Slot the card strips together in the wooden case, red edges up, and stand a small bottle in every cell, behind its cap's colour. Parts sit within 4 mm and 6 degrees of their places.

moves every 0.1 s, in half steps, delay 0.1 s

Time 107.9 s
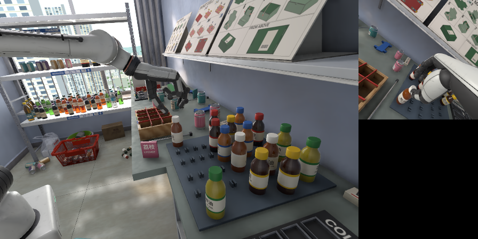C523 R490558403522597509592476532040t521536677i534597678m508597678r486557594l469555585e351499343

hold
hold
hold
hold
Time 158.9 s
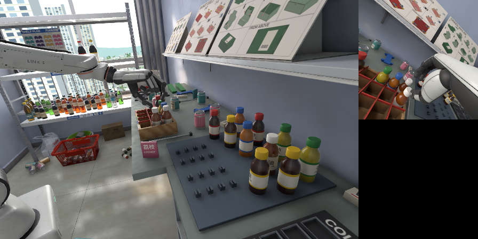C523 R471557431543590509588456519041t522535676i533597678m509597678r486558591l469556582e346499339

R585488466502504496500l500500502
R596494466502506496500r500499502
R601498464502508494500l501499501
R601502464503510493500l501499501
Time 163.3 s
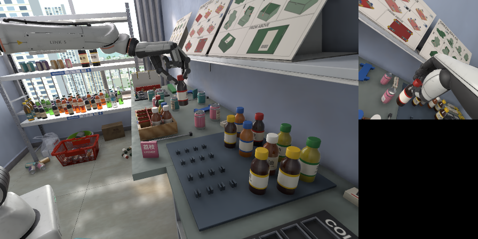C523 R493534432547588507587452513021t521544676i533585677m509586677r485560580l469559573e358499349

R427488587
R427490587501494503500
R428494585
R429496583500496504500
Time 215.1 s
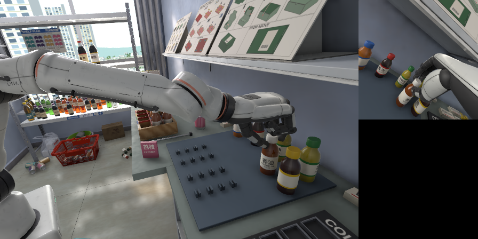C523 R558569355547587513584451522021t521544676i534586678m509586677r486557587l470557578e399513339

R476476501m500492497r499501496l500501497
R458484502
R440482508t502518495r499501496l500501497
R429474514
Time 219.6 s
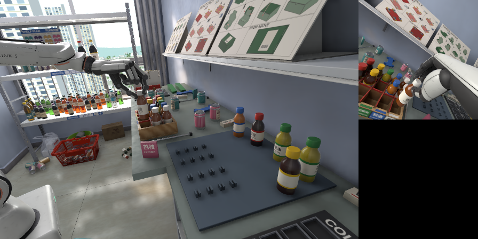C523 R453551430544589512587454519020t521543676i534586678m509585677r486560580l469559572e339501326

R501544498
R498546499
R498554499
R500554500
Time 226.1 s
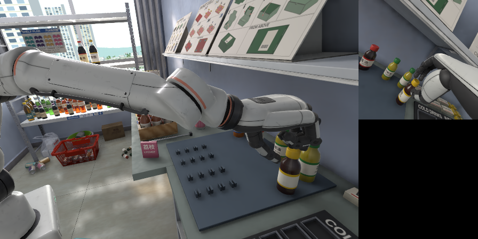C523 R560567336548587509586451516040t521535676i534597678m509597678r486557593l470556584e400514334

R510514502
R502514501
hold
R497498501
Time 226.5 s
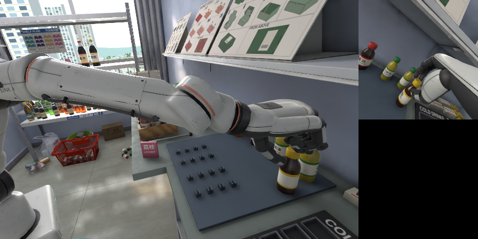C523 R562570337549587510585451516040t521535676i534597678m509597678r486557593l470556584e402516334

hold
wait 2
Rt500502500i500497500m500498500
Rt500504500i500495500m500495500
Rt500504500i500495500
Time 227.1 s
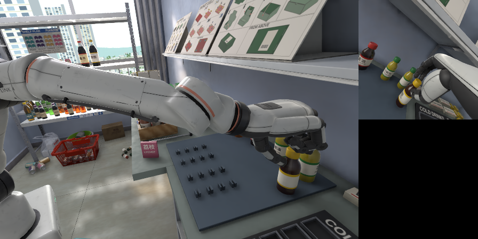C523 R562570337549587509585450516036t521537676i534594678m509595678r486557593l470556584e401516334

Rt500504500i500495500m500495500
Rt500504500i500495500m500495500
Rt500504500i500495500m500495500
Rt500499500i500494500m500495500
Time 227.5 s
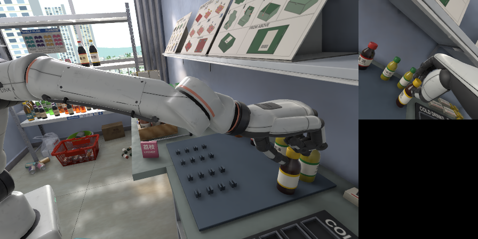C523 R562570337549587509585450516026t521541677i534588678m509589678r486557593l470556584e401516334

Rt500501500i500499500m501500500
Rt501509498i499497499m500498499r500500499l501500499
Rt502517496i499495498m500495497r500500496l501500496
Rt502519495i498491497m499492497
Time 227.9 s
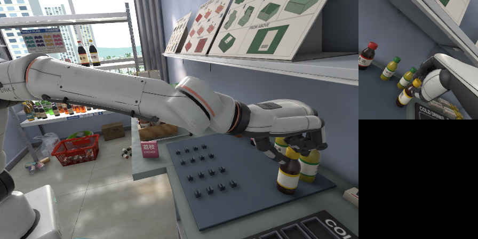C523 R562570337549587509585450516023t522543676i534587678m509588678r486557592l470556583e401516334

Rm500492497r500500496l501501496
R497494501t501517496i498490497m500491497r500500496l501501496
R497486501r499500496
R493476501t501517495r499501496l500501497
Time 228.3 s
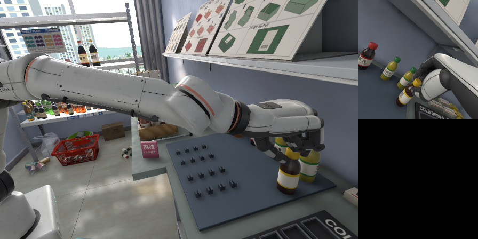C523 R561569337548587509586451516021t522543676i533585678m509586677r486557586l470557577e401515334

R477476503r500501496l500501497
R458482507
R442480515r500501497l500501497
R431472526
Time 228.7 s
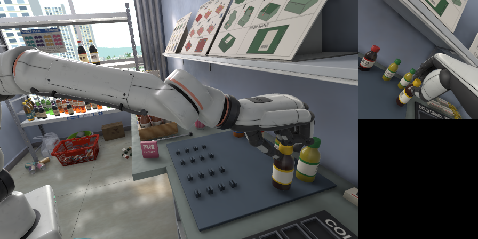C523 R554565338549587509585450515021t522543676i533585678m509586677r486558582l470558574e394510336

R426458543r499502498l500501498
R425448556
R426442564
R429442568498498504500r500502499
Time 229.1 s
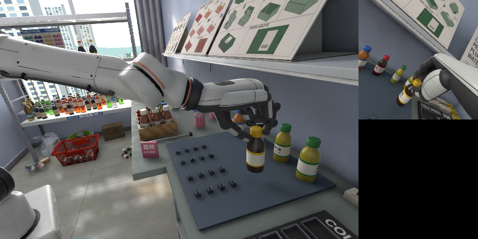C523 R539555349550586509585449515021t522543676i533585678m509586677r486560580l469559572e377503340

R432446571
R433448574500498504500
R431454578
R430460579
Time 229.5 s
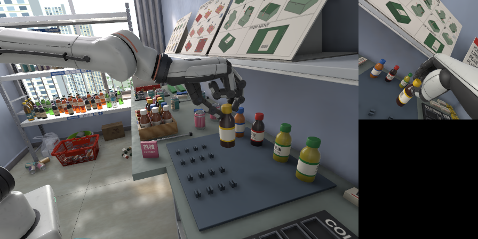C523 R524545365549587510585450516021t522544676i533585678m509586677r486561579l469559572e362499343

R430468581498498504500
R429472583
R431476584
R430478586500500504500
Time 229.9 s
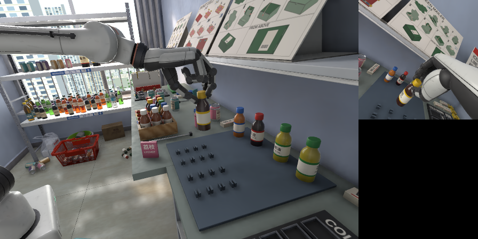C523 R509540383548587509586451517021t522544676i533585678m509586677r486561579l469559572e350499342

R429480588
R429482588501498503500
R430484586
R430482586500498504500
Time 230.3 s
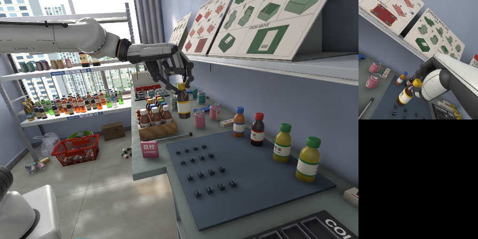C523 R494536402547588510586452517021t522544676i533585678m509586677r486561579l469559572e344499339

R429484588
R431484588
R431486588
R433488585501498503500
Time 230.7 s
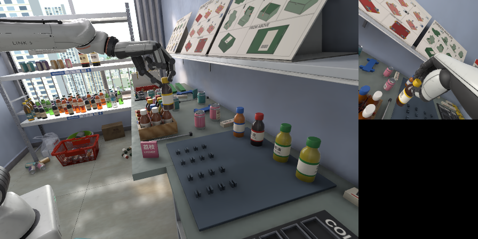C523 R479533421546588509587453517021t522544676i533585678m509586677r486561579l469559572e343499337

R430492586500496504500
R430494586
R431496588
R431498588
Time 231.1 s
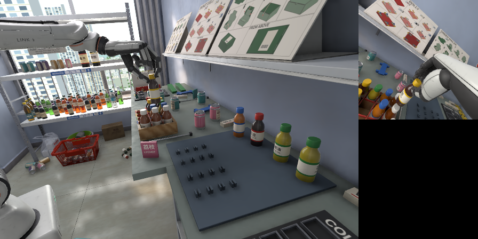C523 R463532439545589510587454518021t522544676i533585678m509586677r486561579l469559572e347499338

R431500588500498504500
R433502585
R433504583
R437506578
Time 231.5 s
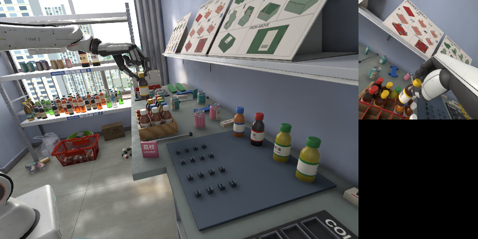C523 R449533458544589510587455518021t522544676i533585678m509586677r486561579l469559572e351499346

R451506562
R468504541
R484500517
R494498504
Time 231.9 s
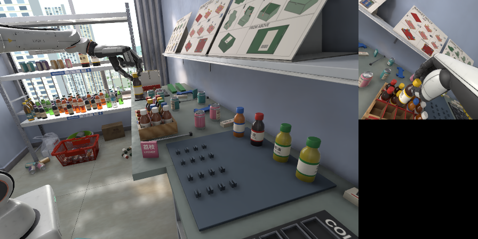C523 R441534468544589510587455519021t522544676i533585678m509586677r486561579l469559572e353499352

hold
hold
hold
hold
R502498494
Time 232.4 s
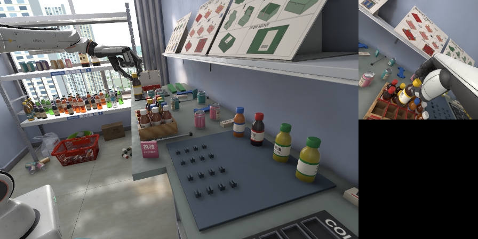C523 R441534468543590510588456519021t522544676i533585678m509586677r486561579l469559572e353499352

R503498493
hold
hold
R499516497
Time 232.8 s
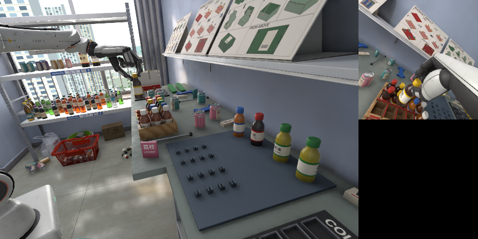C523 R441534467543590510588456519021t522544676i533585678m509586677r486561579l469559572e353499351

R499536497502500501500t500518495i499492498
R501558498
R501568498
R501568498
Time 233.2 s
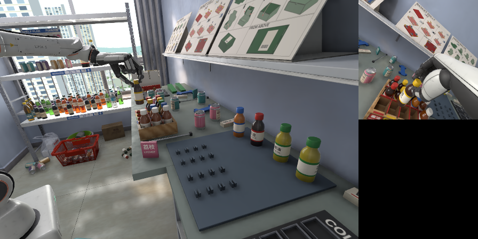C523 R441546467543590511588456519021t521544676i534585678m509586678r486561579l469559572e353499351

R499558497
R499554497
R499556497
R499558497
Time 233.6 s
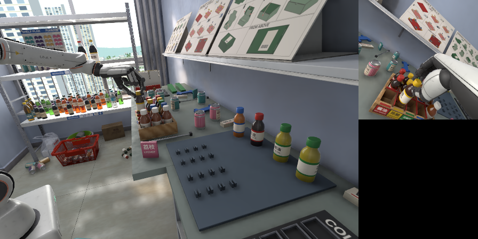C523 R441559467543590511588456519021t521544676i534585678m509586678r486561579l469559572e353499352

R501556498
R501542498
R499524497
R499508497
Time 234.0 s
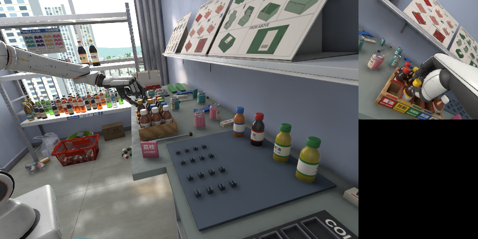C523 R441569467543590511588456519021t521544676i534585678m509586678r486561579l469559572e354499354

R499502497
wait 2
Rt501509498i499496499m500496499
R501498498t500499500i500500501m500499500
Ri500501500m500501500
R501496498t500499500i500502500m500502500
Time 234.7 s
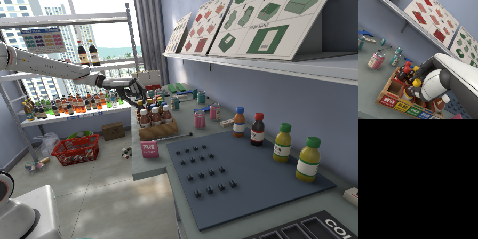C523 R441569467543590511588456519024t521542677i534586679m509587678r486561579l469559572e354499354

R501484498t500499500m500503500
R499470497t500498500i500503500m500503500
R500462496t500493499i500510499m500509499r500497504l501498505
R502460494t501493500m500507500r500496505l500498504
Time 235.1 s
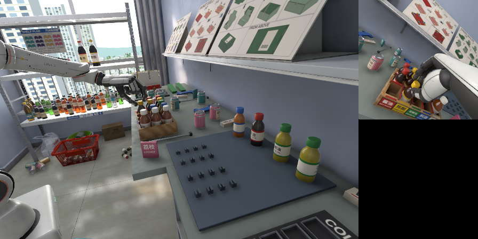C523 R441564467543590511588456519032t521538676i534591678m509592678r486560581l469558573e353499353

R512462488r500498509l501498508
R523464477t501500500r500500506l500499505
R545468464t500502500r500500503
R567472454r500500503l500500502
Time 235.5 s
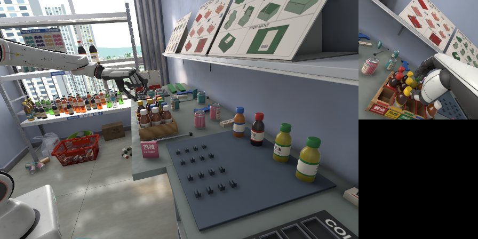C523 R446557463543590511588456519041t522535676i534597678m509597678r486558589l469556580e353499350

R585478446501502498500l501500502
R591482442502504496500r500500503l501500502
R595488442502504496500r500500503l501500502
R595490442500504496500r500499502
